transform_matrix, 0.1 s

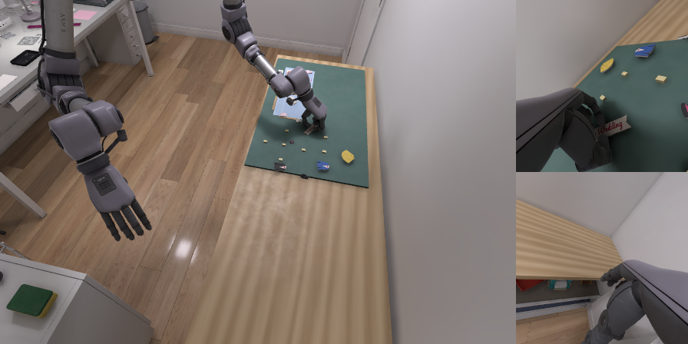R 486 -386 1040, 0 0 -100, 100 0 0, 96, tips 15 -12 123, 26 105 124, 5 106 125, -16 106 122, -40 102 103. L 415 365 831, 0 0 -100, -92 -40 0, 6, tips 16 -31 108, 22 -59 109, 5 -44 74, -11 -40 66, -27 -38 60. Base. Camera 937 -381 1654, -46 40 -79, 63 78 3
right matrix: 0.000 1.000 -0.001 0.486 1.000 0.000 0.000 -0.386 0.000 -0.001 -1.000 1.040; gripper: 0.096; thumb: 0.015 -0.012 0.123; index: 0.026 0.105 0.124; middle: 0.005 0.106 0.125; ring: -0.016 0.106 0.122; little: -0.040 0.102 0.103
left matrix: 0.396 -0.918 -0.004 0.415 -0.918 -0.396 0.001 0.365 -0.002 0.004 -1.000 0.831; gripper: 0.006; thumb: 0.016 -0.031 0.108; index: 0.022 -0.059 0.109; middle: 0.005 -0.044 0.074; ring: -0.011 -0.040 0.066; little: -0.027 -0.038 0.060
base: 0.000 0.000 0.000

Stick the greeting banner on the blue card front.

left matrix: 0.396 -0.918 -0.004 0.414 -0.918 -0.396 0.001 0.365 -0.002 0.004 -1.000 0.831; gripper: 0.000; thumb: 0.016 -0.035 0.108; index: 0.022 -0.055 0.109; ring: -0.011 -0.040 0.067
